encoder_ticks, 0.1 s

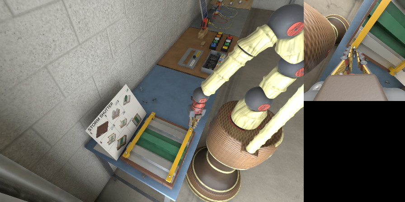R joints -31 -14 41 125 -2 27 -94, 302 158 958, 1 -1 -100, 80 60 0, 12. Torso joints 259. Base. Camera 226 769 1834, 34 -57 -75, -87 -49 -3
1699,1894,2517,3476,2028,2351,974,12,259,0,0,2048

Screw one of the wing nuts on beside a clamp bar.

1693,1897,2518,3474,2045,2349,965,0,259,0,0,2048
